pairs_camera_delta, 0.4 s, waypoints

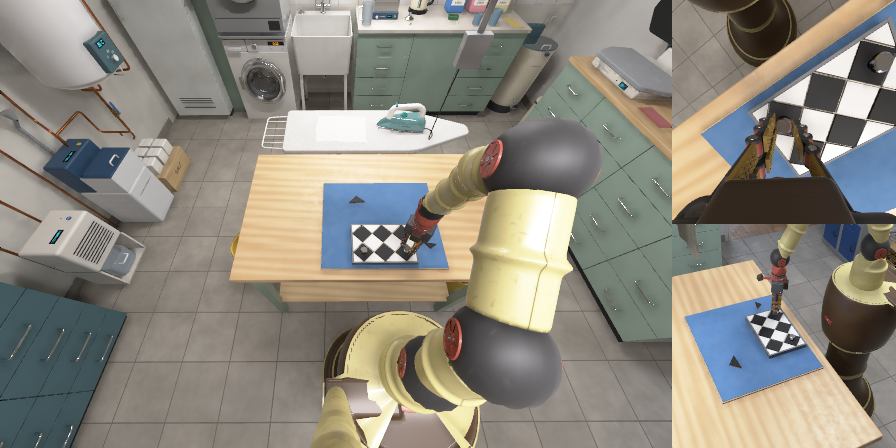R 287 91 935, 0 51 86, -86 -44 26, 26. Base. Camera 1809, 0 -51 -86

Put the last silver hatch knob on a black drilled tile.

position x=+1 y=+5 z=+8 grip=-9 | base forward=+0 left=+0 turn_left=+0.0
